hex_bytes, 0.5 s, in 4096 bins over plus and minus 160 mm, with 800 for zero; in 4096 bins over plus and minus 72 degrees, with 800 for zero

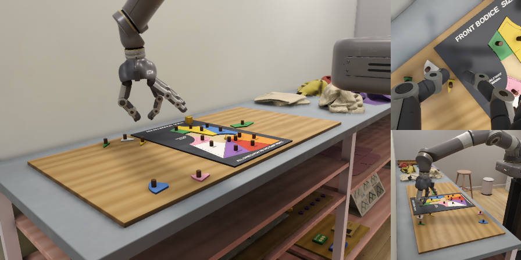R -170 221 1026, 4 99 13, 99 -6 11, 21, tips 0 -23 176, 30 124 157, 0 21 178, -30 124 157. Base. Camera 315, -1 26 96, 100 3 0

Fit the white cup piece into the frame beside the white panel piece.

7685218FB847857626DB7800800800800800800800800800800800800800800800
